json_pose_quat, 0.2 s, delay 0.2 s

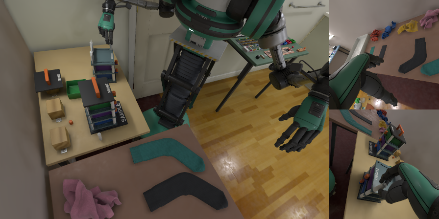R 152 -444 996, 7 3 -100, 89 44 7, 13, tips 15 34 124, 23 62 125, 6 62 125, -10 43 56, -22 42 51. L 380 430 1176, 0 0 -100, -100 0 0, 96, tips 15 12 123, 21 -106 124, 4 -106 126, -13 -107 122, -28 -104 102. Base. Camera 836 139 1599, -58 -14 -80, -45 87 18
{"right": {"position": [0.152, -0.444, 0.996], "rotation": [0.019, 0.526, 0.850, 0.031], "gripper": 0.013, "thumb": [0.015, 0.034, 0.124], "index": [0.023, 0.062, 0.125], "middle": [0.006, 0.062, 0.125], "ring": [-0.010, 0.043, 0.056], "little": [-0.022, 0.042, 0.051]}, "left": {"position": [0.380, 0.430, 1.176], "rotation": [0.001, -0.707, 0.707, 0.001], "gripper": 0.096, "thumb": [0.015, 0.012, 0.123], "index": [0.021, -0.106, 0.124], "middle": [0.004, -0.106, 0.126], "ring": [-0.013, -0.107, 0.122], "little": [-0.028, -0.104, 0.102]}, "base": [0.000, 0.000, 0.000]}

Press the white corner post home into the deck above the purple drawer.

{"right": {"position": [0.152, -0.445, 1.009], "gripper": 0.043, "thumb": [0.015, 0.018, 0.124], "index": [0.023, 0.076, 0.125], "middle": [0.006, 0.076, 0.125], "ring": [-0.010, 0.040, 0.062], "little": [-0.021, 0.040, 0.057]}}
